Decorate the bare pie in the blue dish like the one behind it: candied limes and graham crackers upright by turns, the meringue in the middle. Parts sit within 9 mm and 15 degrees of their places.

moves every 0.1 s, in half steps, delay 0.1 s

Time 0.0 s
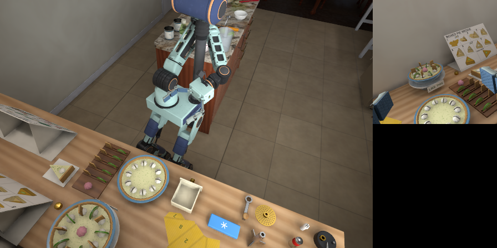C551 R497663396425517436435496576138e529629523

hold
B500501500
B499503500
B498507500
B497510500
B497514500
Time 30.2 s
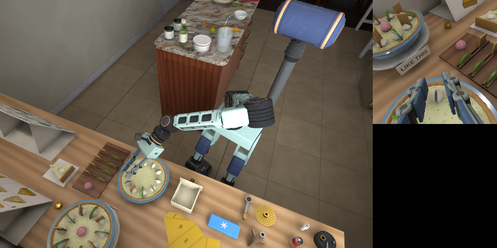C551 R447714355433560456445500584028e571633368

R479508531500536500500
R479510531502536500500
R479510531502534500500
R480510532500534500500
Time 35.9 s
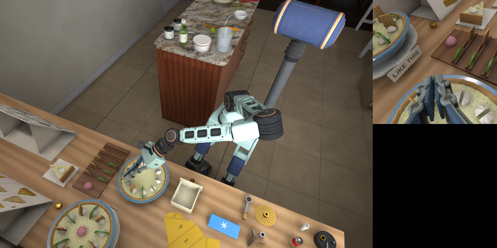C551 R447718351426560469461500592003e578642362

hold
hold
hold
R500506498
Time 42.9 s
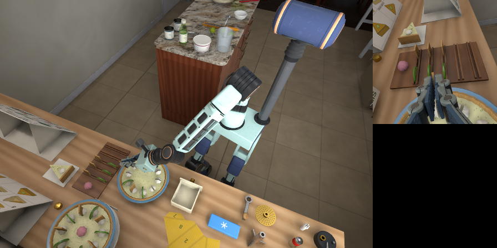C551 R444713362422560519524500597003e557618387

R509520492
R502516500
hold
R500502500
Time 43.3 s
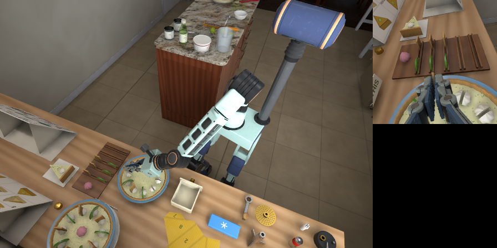C551 R447717360422560519523500597003e558619385

hold
hold
R498506500
R498512498
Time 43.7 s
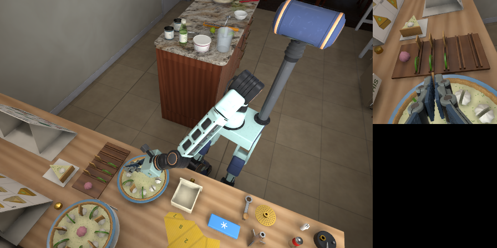C551 R447717360422560518523500597003e558619385

R500518498
R500522500
R500522500
R500516500
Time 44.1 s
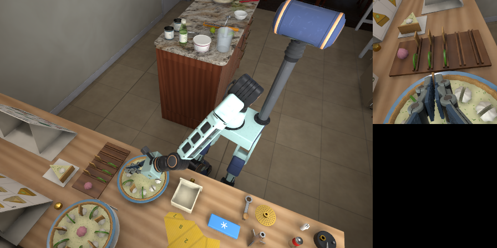C551 R446721359422560519523500597003e558622382

R500510500
R500506500500500500510
R500502500500500500508
hold
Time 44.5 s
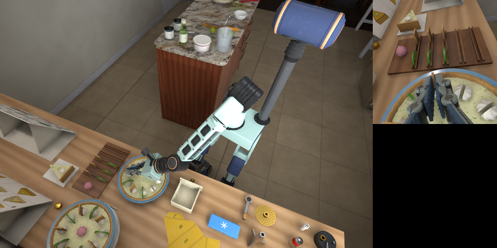C551 R447723359422560518523500597010e557623380

hold
R500498500
R500490500
R498480500
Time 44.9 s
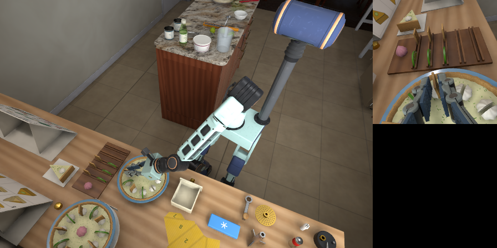C551 R447723359422560519523500597014e557623380

R489468506500502500500
R476466513500506500514
R456482525500512500500
R437500535500516498500
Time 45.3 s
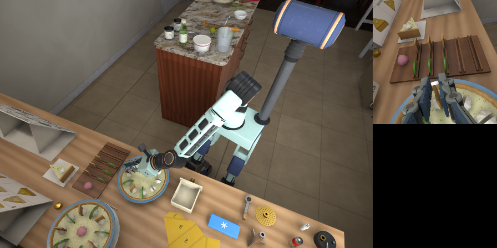C551 R443716361423560521526500597016e556620384

R430516538500514498500
R434522537500514500500
R447524531498512500500e460532483
R459522522498508500500e471526487
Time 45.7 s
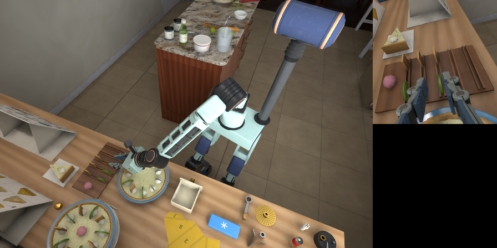C551 R428720370426561530537499593028e545626382

R474514515500504500500e480518494
R485510509500502500500
hold
R498500500
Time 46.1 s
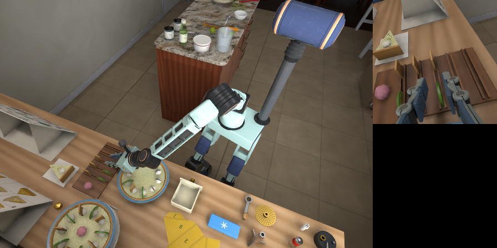C551 R423723373427561532540500591028e540630380

R500500500
hold
R500502500500500500494
R496510501
R491520504502500500488
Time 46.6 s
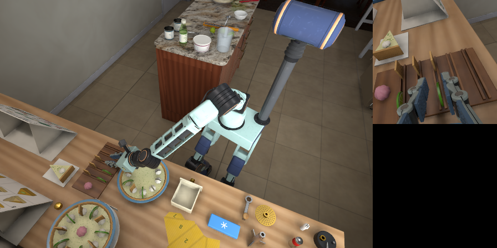C551 R423723373427561532540500592022e540630380

R491530504
R494534501
R498530500
R500522500
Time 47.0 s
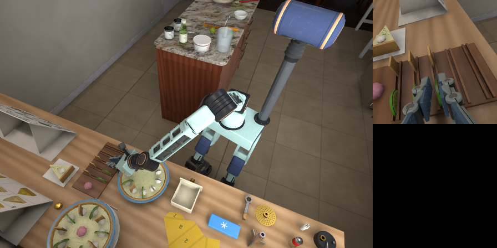C551 R422730373427561533540499592014e538634378

R500512500
R500506500
hold
hold
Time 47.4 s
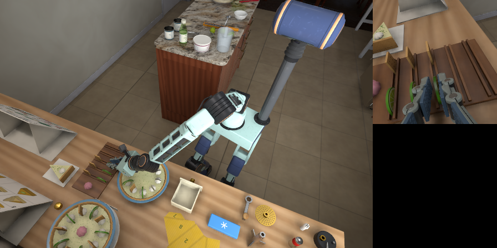C551 R421733373427561532540499592014e537636376

R500500500500500500486
hold
hold
hold
hold
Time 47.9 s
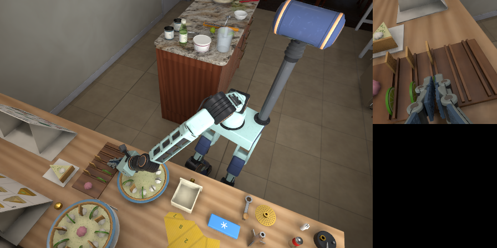C551 R421733373427561532540499592004e537636376

hold
R500498500
R500490500
R500480500
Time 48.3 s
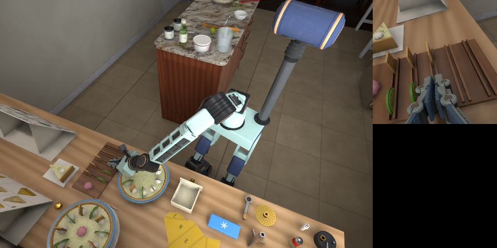C551 R421732373427561532540499592003e537636376

R502468500
R506460499500502500500
R524458495500512500500
R543462492500520500500
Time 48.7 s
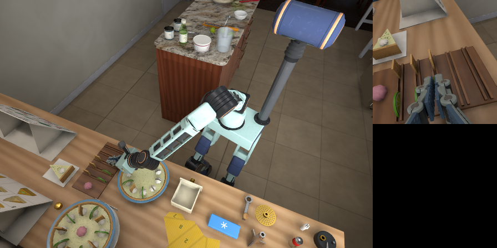C551 R423725373428561534542499591003e538632379

R557468487500526500500
R563474488500530500500
R567478487500532500500
R569482487500532500500
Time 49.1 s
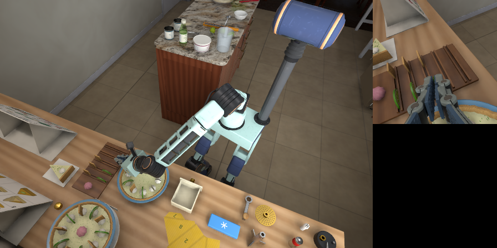C551 R436718370436561547559500581003e543630379

R563488490500530500500
R555494491500526500500
R542506494502518498500
R526518495502510498500e509514482
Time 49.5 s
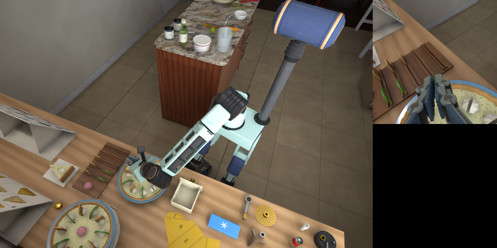C551 R449715368446561558574501567003e546631376

R512520498e508512486
R504516499
hold
hold
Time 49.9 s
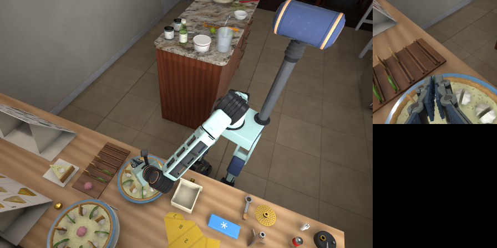C551 R451719368449561560576499565003e547634374

R500500500
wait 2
R500506498
R498512498
R498518498
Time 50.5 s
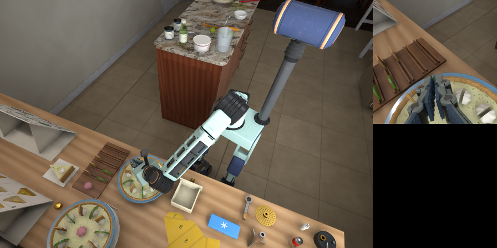C551 R451720368449561560576500565003e547634373

R500520500
R500520500
R500518500
R500512500
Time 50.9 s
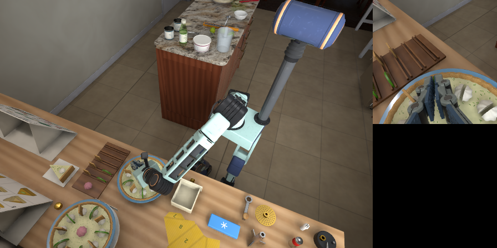C551 R451724367448561560576500565003e546636372

R500506500500500500510
R500502500500500500508
hold
hold
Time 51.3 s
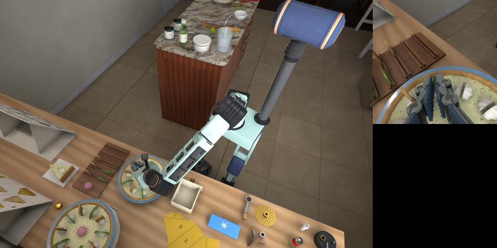C551 R451726367448561560576499565011e546637371

R500498500
R500490500
R498480500
R484476503500496500500
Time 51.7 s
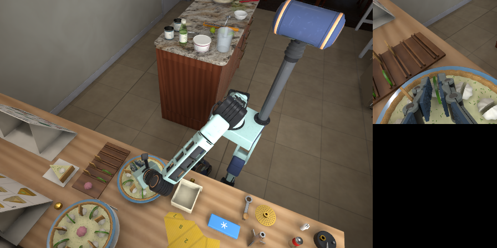C551 R451725367449561560576499565014e546636372

R469478508500492500500
R448484516500486502500
R432490519500480502500
R423496521500476500500
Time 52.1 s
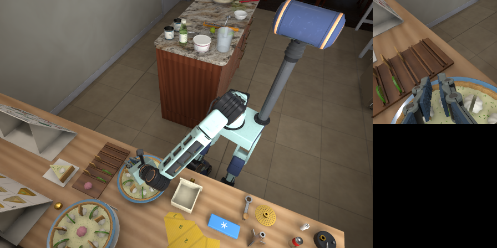C551 R444720369445561557572500570014e544634374

R417500524500474500500
R415502525498472500500
R417504522498472500500
R421508522500474500500
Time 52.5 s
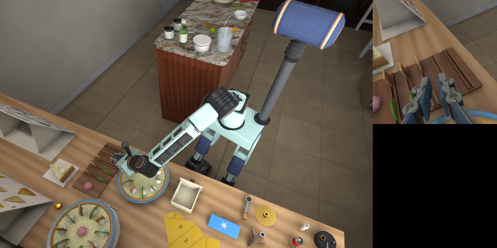C551 R426720374435561546557500582014e538633379

R430510520500478500500
R444510515498482502500
R457508510498488502514
R473506507500492500500
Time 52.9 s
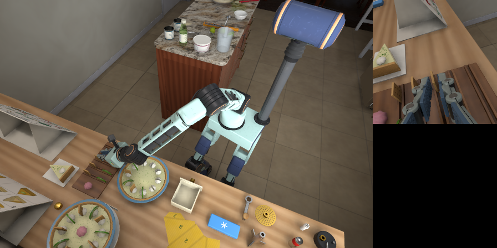C551 R411722379429561535543500590014e530634383

R482504503500496500500
R492502502
hold
hold
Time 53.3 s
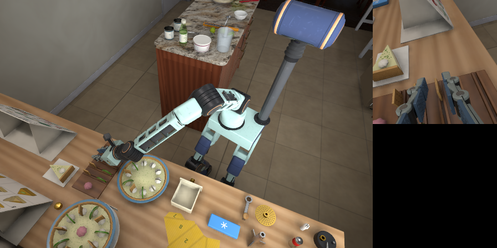C551 R406723380427561532540500592028e528635384

hold
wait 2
R496508503500500500494e500508490
R493516503502500500486e495516487
R492524502e492518489
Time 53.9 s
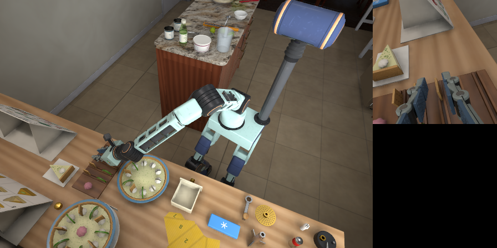C551 R406723380427561532540500592026e528636383

R494526503
R498522502
R500516500
R500510500
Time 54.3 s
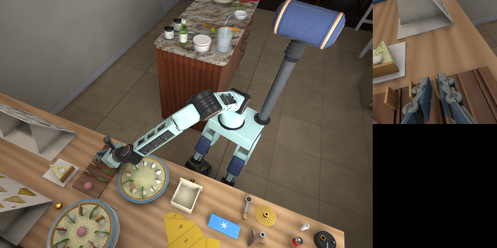C551 R405729381427561533540499591014e526639381

R500506500
hold
hold
R500500500500500500486
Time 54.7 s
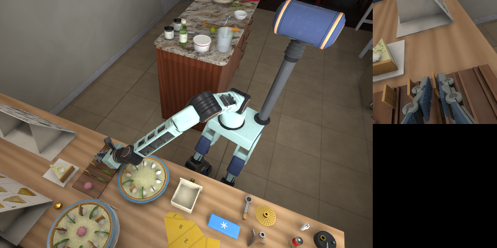C551 R405730381427560533540499592014e526640381

hold
hold
hold
hold
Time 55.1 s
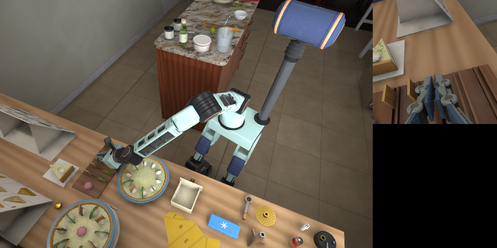C551 R405730381427560533540499592004e526640381

hold
R500494500
R500484500
R502470500
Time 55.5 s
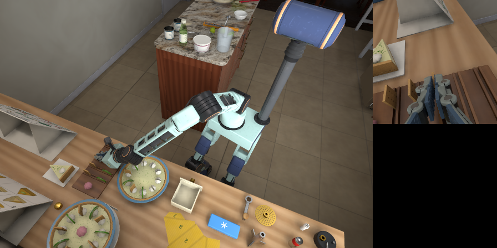C551 R405729381427560533540499592003e526640381

R504456499500498500500
R510454500500490500500
R522464500500480500500
R530474498500470502500
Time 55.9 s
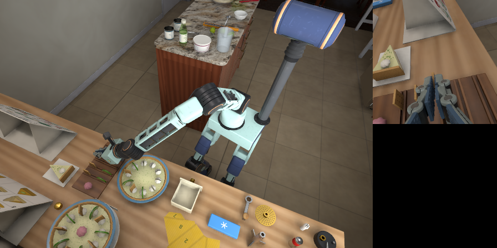C551 R407721380426560529535499594003e529634384

R534482497500466502500
R533490500500466500500
R533496502500466498500
R533500502500466498500e565530434
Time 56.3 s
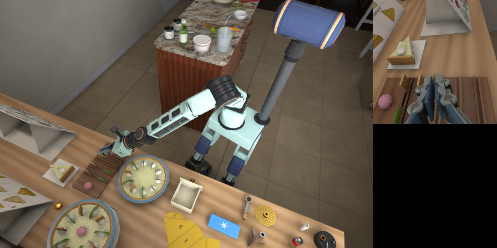C551 R414717380420560508510500599003e540626385

R535496499500466498500e561548425
R530486496500466502500
R529486501500466502500
R528490499500464500500
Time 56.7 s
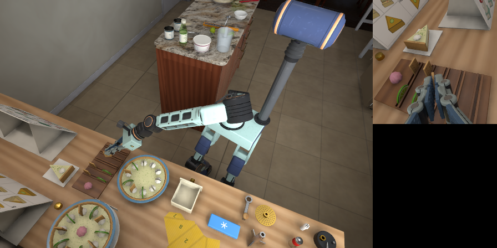C551 R421716380421561487484499599003e552633372

R530494498500464500500
R531494500500464500500e484490513
R531494500500464500500e479488518
R530496498500464498500e472486524
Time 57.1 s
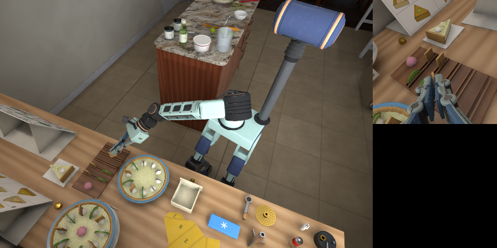C551 R428714380428561467457499590003e552632373

R530496498498464498500e469486527
R530496498498464500500e467488529
R528498499500464500500e465490527
R528496499500464498500e464494525
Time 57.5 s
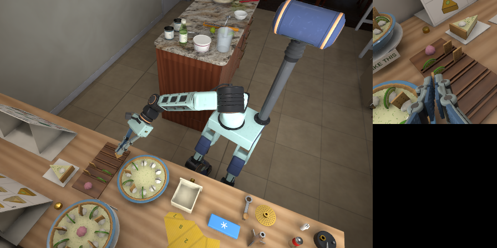C551 R435713380439560448434499575003e546629379

R528496497500464498500
R530498496500464500500
R530498496500464500500
R530498498500464500500
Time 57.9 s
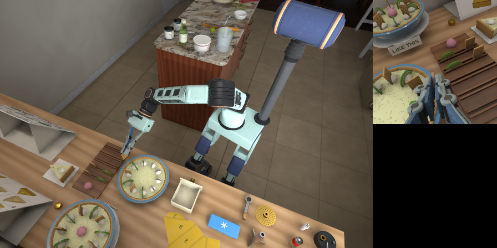C551 R442713379456561434417499555003e539627384

R530498498500464498500e461510518
R528498497500464498500e462514514
R527500495500464500500e464514515
R527500495498464500500e466514515
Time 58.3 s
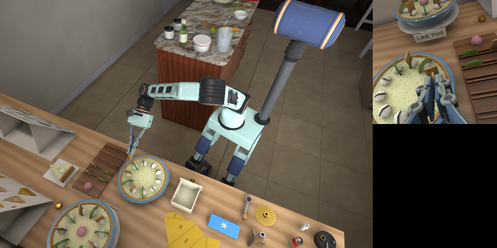C551 R448712378476561425405500530003e531629388

R528500497500464500500e468516512
R530500496500466500500e471514510
R530500496500468500500
R528506497500474500500
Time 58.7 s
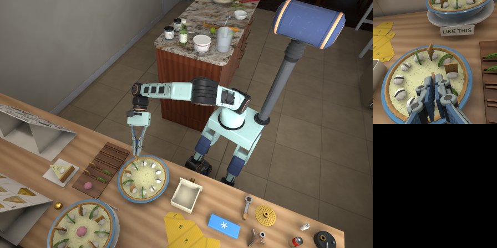C551 R454712378497561421400500504003e525632391

R526516495500482500500e491498516
R520520496500490500500e496492519
R510518498
R502514500
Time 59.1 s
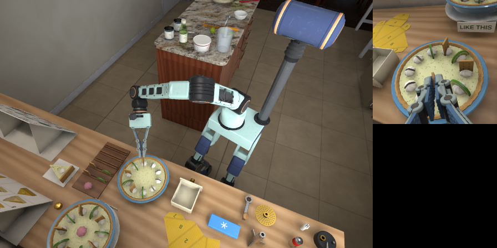C551 R459716377506561421400500492003e522632393

hold
hold
hold
R500502500
R498506502
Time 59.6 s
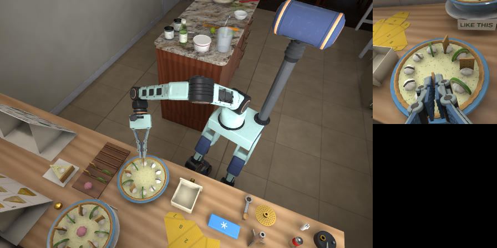C551 R459717377506561421400500492003e522632393

R497510505
R497512505500498500500
R498518502
R500522500
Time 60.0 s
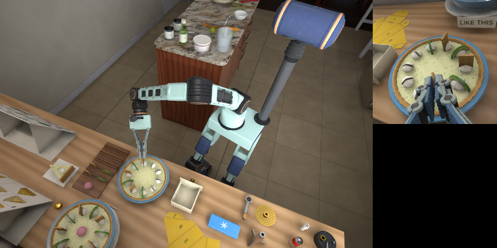C551 R459719377507561421400500491003e520633393

R500520500
R500516500
R500512500
R500506500500500500510
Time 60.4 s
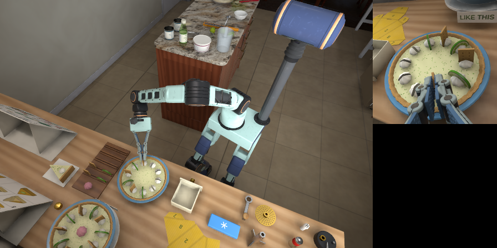C551 R459723377507561421400500491003e518635393

R500502500500500500508
hold
hold
R500498500
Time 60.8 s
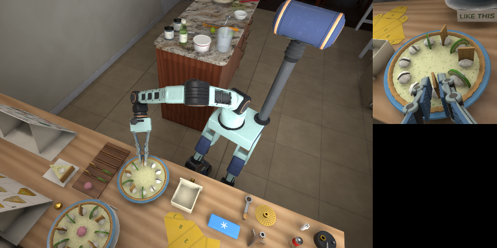C551 R459724377507561421400500491014e518636393

R500488500
R500478500500502500500
R498472500500508500500
R496470499500516500514e530474496
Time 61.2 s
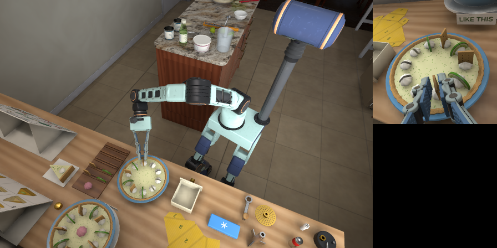C551 R459721378506561421400500493014e519634393

R493474497500524500500e535474493
R489478496500528500500e539472492
R483484495500532500500
R480488494500536500500
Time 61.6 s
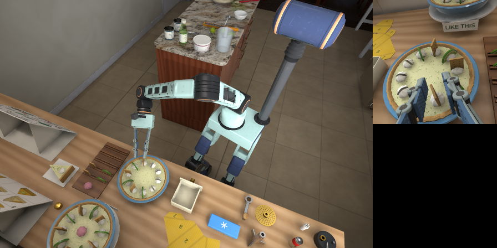C551 R457715377491561421401500512028e527629392

R480494494502536500500
R478496494502538500500
R476498492500536500500e546488483
R476500492500536500500e543494479
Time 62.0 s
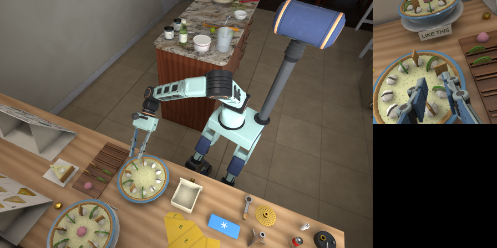C551 R452714375469561427408500539028e537623391

R476502492500536500500
R478502492500536500500
R478504490502538500500
R478506490502538500500
